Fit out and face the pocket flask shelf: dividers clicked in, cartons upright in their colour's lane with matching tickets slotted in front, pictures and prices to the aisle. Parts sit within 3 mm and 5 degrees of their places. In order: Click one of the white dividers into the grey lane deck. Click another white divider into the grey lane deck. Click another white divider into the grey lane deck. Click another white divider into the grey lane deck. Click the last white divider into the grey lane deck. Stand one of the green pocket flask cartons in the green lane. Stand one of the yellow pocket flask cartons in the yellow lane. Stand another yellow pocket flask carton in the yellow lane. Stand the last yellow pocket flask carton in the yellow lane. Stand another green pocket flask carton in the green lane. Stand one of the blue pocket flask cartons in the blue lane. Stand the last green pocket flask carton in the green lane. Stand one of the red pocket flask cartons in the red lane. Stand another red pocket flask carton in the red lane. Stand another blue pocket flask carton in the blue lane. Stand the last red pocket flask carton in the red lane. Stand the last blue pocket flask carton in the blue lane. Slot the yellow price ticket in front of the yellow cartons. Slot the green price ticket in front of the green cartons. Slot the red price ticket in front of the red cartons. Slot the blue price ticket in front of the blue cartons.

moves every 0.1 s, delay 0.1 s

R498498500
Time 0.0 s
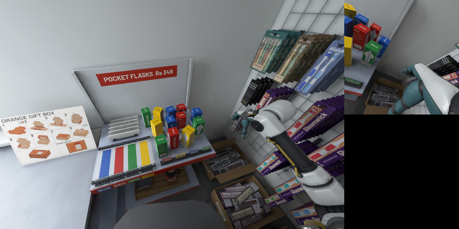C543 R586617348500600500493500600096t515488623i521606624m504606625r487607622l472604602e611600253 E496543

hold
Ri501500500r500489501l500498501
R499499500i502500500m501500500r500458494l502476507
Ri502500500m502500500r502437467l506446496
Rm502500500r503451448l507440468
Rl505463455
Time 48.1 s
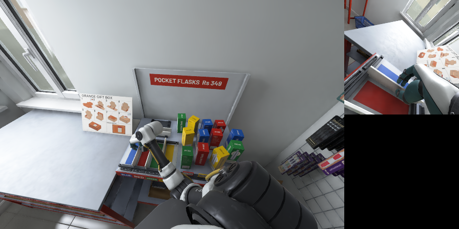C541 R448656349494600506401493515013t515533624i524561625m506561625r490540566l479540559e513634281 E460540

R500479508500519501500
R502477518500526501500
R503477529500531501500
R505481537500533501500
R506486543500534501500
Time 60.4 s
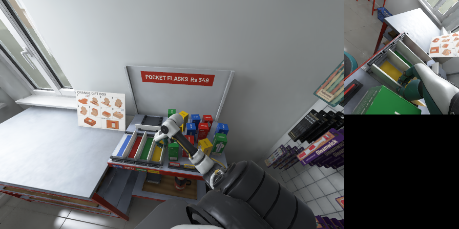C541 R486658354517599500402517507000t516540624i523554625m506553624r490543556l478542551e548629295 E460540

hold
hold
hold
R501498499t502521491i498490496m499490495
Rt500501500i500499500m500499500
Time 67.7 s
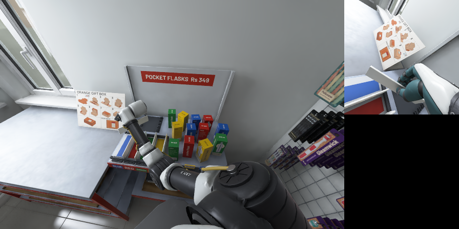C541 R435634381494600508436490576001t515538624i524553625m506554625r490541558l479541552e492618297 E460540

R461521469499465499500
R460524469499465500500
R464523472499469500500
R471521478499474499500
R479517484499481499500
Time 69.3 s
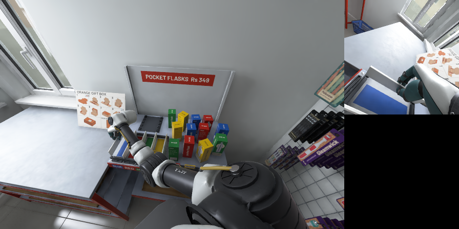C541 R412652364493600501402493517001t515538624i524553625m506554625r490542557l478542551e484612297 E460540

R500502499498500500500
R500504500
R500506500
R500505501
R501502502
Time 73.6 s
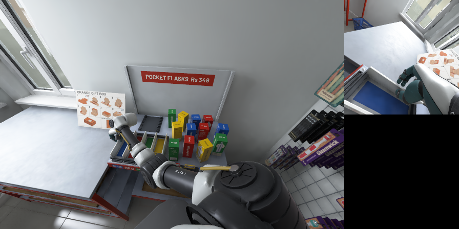C541 R412655364494600505401493512013t515532624i524561625m506561625r490540564l479539557e485613297 E460540

R537459486508474501500t500476500i500523500m500523500
R546462484507473501500t500474500i500526500m500525500
R550465483506473502500i500516500m500516500
R553469483506473502500
R556473483505472502500
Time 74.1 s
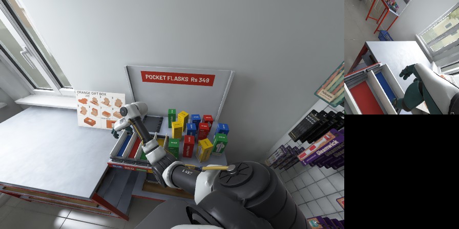C541 R430636359487598514405491470065t515507624i524588626m506587625r490540566l479539559e496619300 E460540

R559478483505472501500
R560482483504472501500
R560488484504473502500
R561493484503473502500
R562497485503473502500
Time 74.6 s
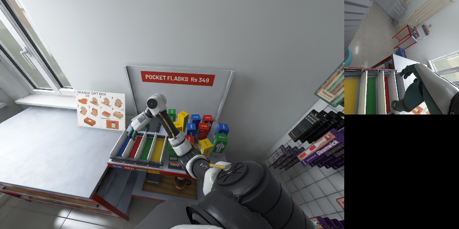C541 R458626351476596515430494429070t515504624i524589626m506589625r490540566l479539559e525621310 E460540

R563498485502473501500
R561498486502473501500
R558499487502474501500
R552499489502477501500
R544499491502480501500
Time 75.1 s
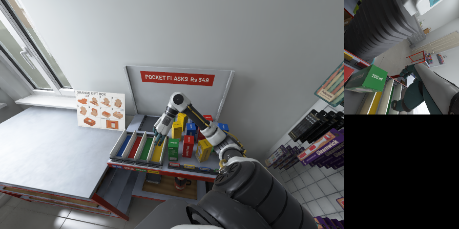C541 R488625344468594508469498405070t515504624i524589626m506589625r490540566l479539559e562607316 E460540

R531498494501485501500
R518498496501490500500
R507499498500494499500
R502499499
hold
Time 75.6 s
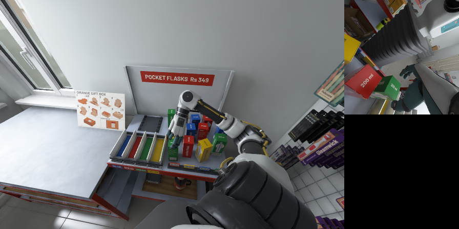C541 R502625342466594503492500400070t515504624i524589626m506589625r490540566l479539559e576594316 E460540

R499499500500500500500
hold
R499500499
R499504499
R499510499
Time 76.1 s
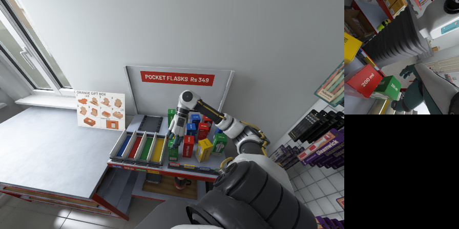C541 R503625342466594502493500400070t515504624i524589626m506589625r490540566l479539559e576594316 E460540

R499514499
R499515499t500507500i500496500m500495500
R498513500
R498510500501500501500t500506500i500496500m500495500
R499507499t500505500i500496500m500495500
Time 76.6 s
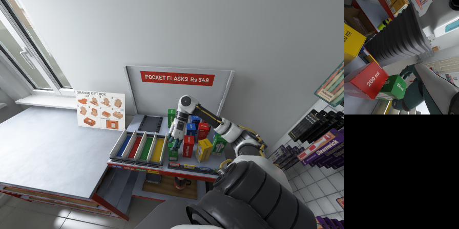C541 R502632342466594502493500400061t515509624i524586626m506585625r490540566l479539559e574599314 E460540

R500504499t500504500i500496500m500495500
R499501499t500504500i500496500m500495500
Rt500499500i500495500m501500500
Ri500495500
Rt500503500i500499500m500498500
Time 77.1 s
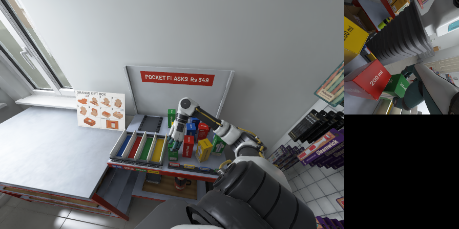C541 R502635342465594503493500400054t515512624i524581626m506581625r490540566l479539559e574600313 E460540

Rt501510499i500499499m499496499r500500498l500500499
Rt501514499i499497499m499494499r500500497l501500497
Ri499495500m500494499
Ri499493500m500493499r500500497l501501497
Rr500500497
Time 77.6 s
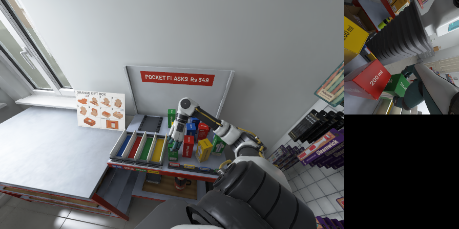C541 R502635342465594503493500400051t515514624i523581625m506580625r490540564l479539557e574600313 E460540

Rl500500498
R498499500r500500497l500500498
hold
Rr499500497l500501498
hold
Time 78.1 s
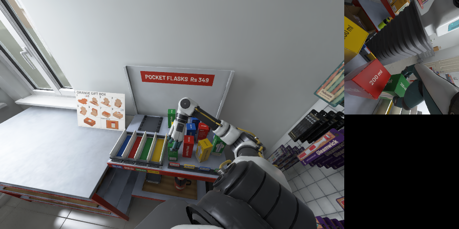C541 R502635342465594503493500400051t515514624i523580626m506580625r490540559l479540553e574601313 E460540

hold
R499491499t500512499r500501498l500501499
R499482499500501500500
R499469499500506500500
R497461501500512500500t499512499r500502499
R490460508500522500500
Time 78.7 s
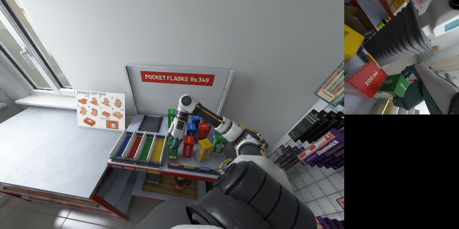C541 R502629342465594504490500401051t515514624i523580626m506579625r490541557l478541551e577595315 E460540

R481465516500530500500
R473475522500535500500
R469485525500537501500
R466493526500538501500
R465497526500537501500
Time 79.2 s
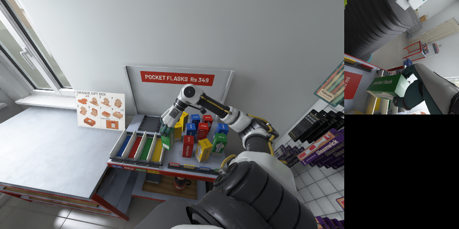C541 R493614351472594520443500418051t514513624i523579626m506580625r490543556l478541551e579587318 E460540

R464498524500537500500
R463499522501538500500
R464499520501538500500
R467498518501537500500
R470498516501536500500
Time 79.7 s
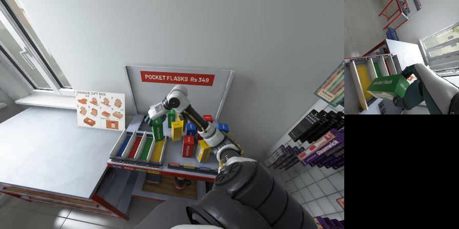C541 R476614363489594532405499469051t514513624i523579626m506580625r490543556l478541551e553612315 E460540

R472498513501536499500
R474499510500536499500
R476499508500537499500
R481499506501537498500
R485499504501538498500
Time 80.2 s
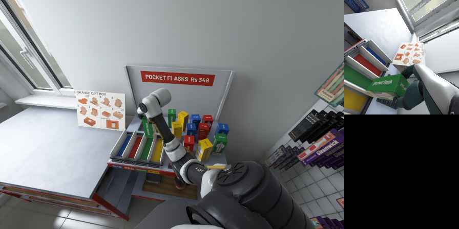C541 R464614371509594532405499531051t514513625i523579626m506580625r490543556l478541551e510623302 E460540

R490498502500538499500
R494498500500539499500
R497499500500539499500t501512498i500495499
R498501499500538498500
R499502499500538499500
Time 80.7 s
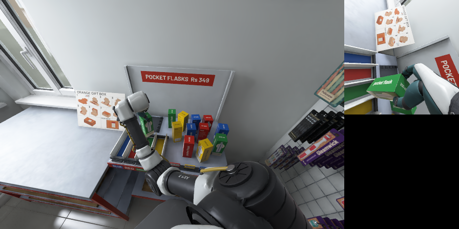C541 R460614373526594521439500579051t514513624i523579626m506580625r490543556l478541551e488619292 E460540

R499504499500537499500
R499504500501534499500
R499504500501528499500
R500504499500521500500
R500503499500513500500
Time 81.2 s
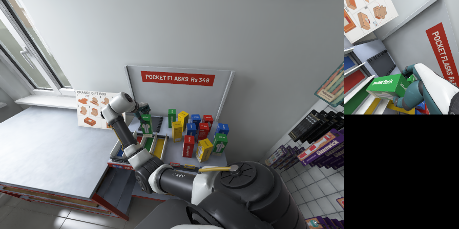C541 R460617373534594500501500600051t514514624i524580625m506580625r490543556l478541551e481612293 E460540

R501501499500507500500
hold
hold
hold
R499498498
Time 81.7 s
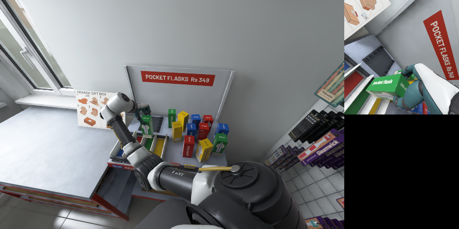C541 R461618373534594495514500599051t514514624i524580625m506580625r490543556l478541551e480611294 E460540

hold
hold
R500498497
hold
hold
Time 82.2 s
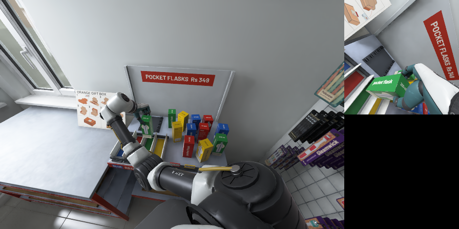C541 R460618373534594495514500599051t514514624i524580625m506580625r490543556l478541551e480611294 E460540

hold
R500504499
R500511499500500499500
R500519498
R500522498500500498500
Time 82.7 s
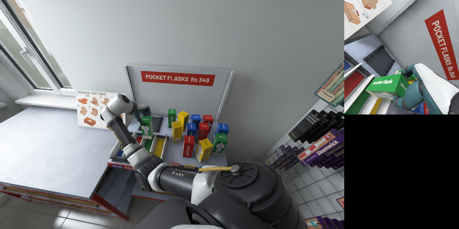C541 R460621373534594495514500599051t514514624i524580625m506580625r490543556l478541551e481612293 E460540

R500522498
R500518498
R500514498
R500511499
R500507499
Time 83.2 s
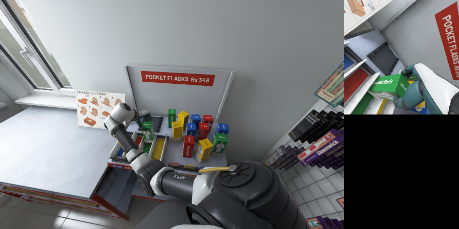C541 R461631373536593495514500599051t514514624i524580625m506580625r490543556l478541551e483615291 E460540

R500504499t501509500i499496500m500495499
Rt500503500i500499500m500498500
R499499498t500499500i500501500m500501500
Rt500497500i500503500m500503500
Ri500503500m500503500
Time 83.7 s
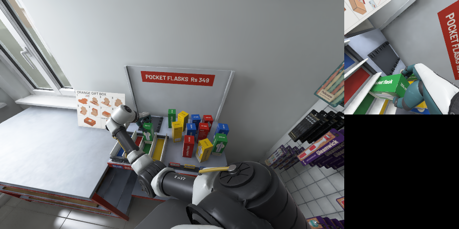C541 R460634373536593495514500599054t514512624i524581625m506581626r490543556l478541551e483616290 E460540

hold
Rr500499502l500499502
Rt501500500r500497503l500499504
Rr500498506l500499503
Rr500499504l501498503
Rl501498503
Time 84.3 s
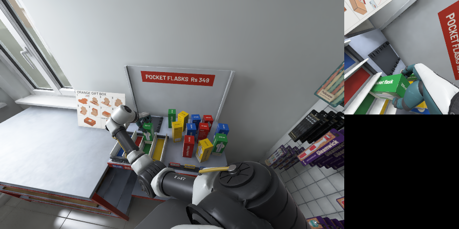C541 R460634373536593495514500599058t515510624i524583625m506583626r490540560l478540555e484616290 E460540

Rr500500502l501499503
Rr500500502
Rr500500502l500500502
R501498499r500500502
Rr500500502
Rl500501501
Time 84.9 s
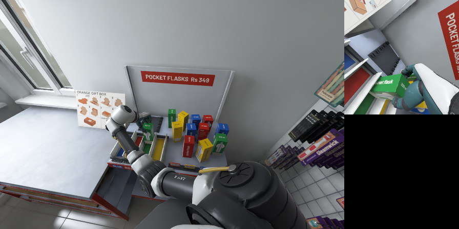C541 R461634373536593495514500599058t515510624i524583625m506583626r490540564l479538559e484616290 E460540

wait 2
R500491499
R500483499500499500500
R500476499500494500500
R500475499500486499500t500494500i500506500m500506500
R504477507500477497500
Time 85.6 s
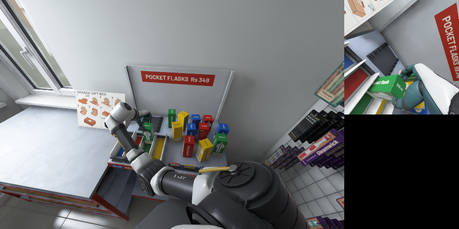C541 R461629373536593496511500599058t515510624i524583625m506583626r490540566l478539560e483615291 E460540

R508482516500470496500
R514489523501466496500
R517495526502464497500
R520497528502463497500
R522498527502464497500
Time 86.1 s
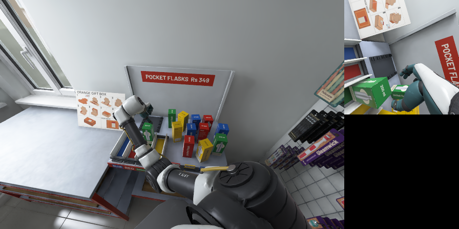C541 R466622383538591516461500592069t515505624i524589625m506589626r490540566l478539560e491619296 E460540

R525498525503464497500
R527499523504464497500
R529498520504464497500
R532499518504464498500
R535499515504464499500
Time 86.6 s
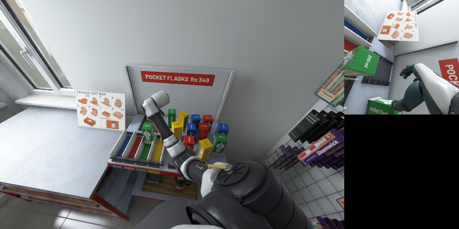C541 R477622397525587542414501551069t515505624i524589625m506589626r490540566l478539560e518621308 E460540

R537500513504464500500
R538500509504464500500
R539501506504465500500
R541502503504467501500
R542502501504468502500
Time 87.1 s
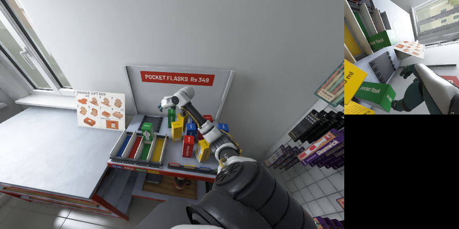C541 R494623403496583555400501491069t515505624i524589625m506589626r490540566l478539560e558607318 E460540

R543502499504468503500
R543502497504468503500
R539502495503471503500
R532502494503475503500
R522502494502482502500
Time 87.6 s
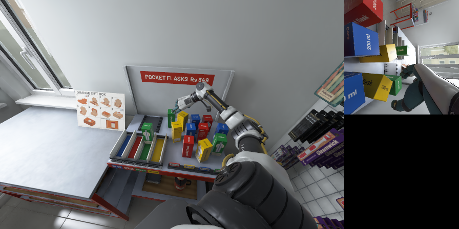C541 R513624403463578550419500441069t515505624i524589625m506589626r490540566l478539560e574589321 E460540

R512502495501488501500
R505501497500494500500
hold
hold
hold
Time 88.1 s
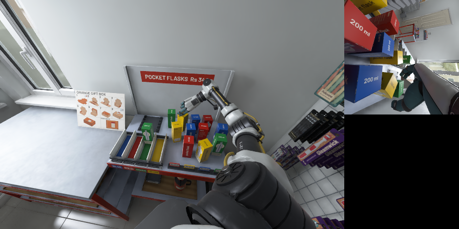C541 R520625402452576544432500426069t515505624i524589625m506589626r490540566l478539560e572588323 E460540

R500505498
R500511498
R500516498
R499516498t500506500i500495500m500495500
R498514498
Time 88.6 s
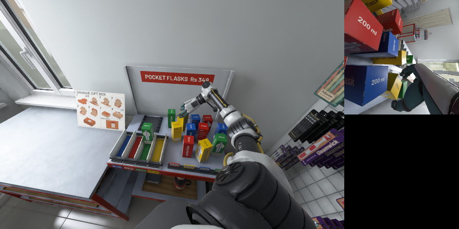C541 R520630402453576544432500427069t515505624i524589625m506589626r490540566l478539560e571590322 E460540

R499511498499499500500t500506500i500495500m500495500
R500507498t500505500i500495500m500495500
R499504498500500500500t500504500i500495500m500495500
Rt500499500i500495500m500495500
Ri500495500m500495500
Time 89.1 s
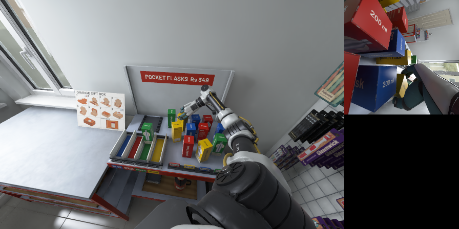C541 R519635401452577543433499426054t514512624i524581625m506581626r490540566l478539560e568592322 E460540

R500499498t501500500i501500500m500499500
Rt501507500i500499500m500499499l501500499
Rt501512500i500498500m500497499r500500497l501500497
Rt501514499i499495500m500495499
Rt501512499r500500497l501500497
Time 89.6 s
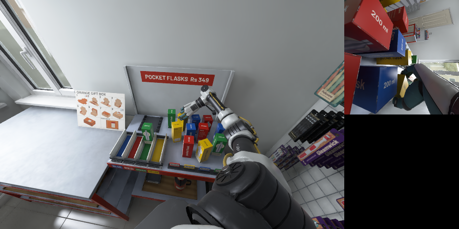C541 R520636401452577543432499426052t514512625i524579625m506579625r490540564l479539558e568593322 E460540

R499494498t502512499i499493499m500493499r500500497l501500498
R499486498r500500497l500500498
R500471499t501512499r500500497l500500498
R500455499t499512499r500500497l500500498
R500441498
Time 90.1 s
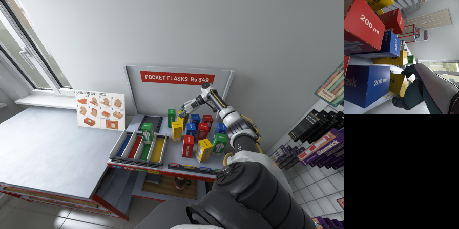C541 R520629401453577543432499426051t516512625i524578625m506578626r490540560l479540554e570591322 E460540

R499431497r500501498l500501498
R499432498
R500439498
R499451499500501500500r499501499l500501499
R497465499500504500500
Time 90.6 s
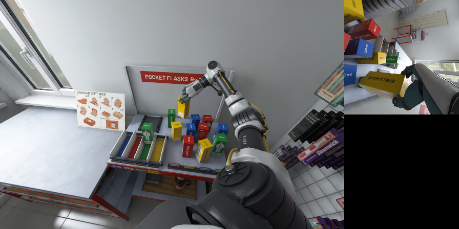C541 R520598401453577543432500426051t515512625i524578625m506578626r491541557l479541552e573580326 E460540

R489478501500511500500
R478489504500520500500r500502499l500501499
R467496506500527499500
R459498506500531500500
R456498504501533500500
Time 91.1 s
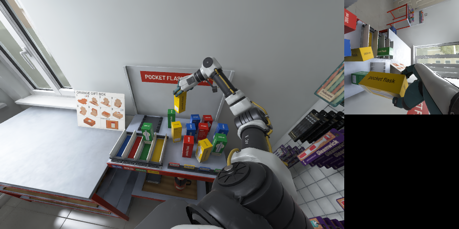C541 R511591404469578555413500450051t515512625i524578625m506578626r490543556l478542551e575578325 E460540

R458498502501531500500
R461498500501530501500
R465498498501530501500
R469498495501530500500
R471497491501531500500
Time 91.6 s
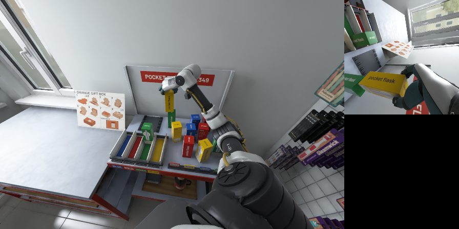C541 R493591406500577563400500501051t515512625i524578625m506578626r490543556l478542551e557597325 E460540

R473497487501531499500t499512499i500494500
R474498484500532499500
R477498480500532499500
R480498477500532499500
R484499473500534499500
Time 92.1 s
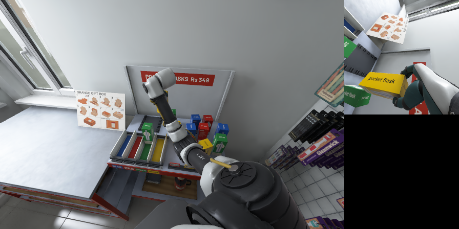C541 R483591399532578554415499552051t514512625i524578626m506578626r490543556l478542551e515611318 E460540

R486499469500536499500
R489498465500537498500
R492498462500537498500
R495498462500537498500
R498498463500536499500
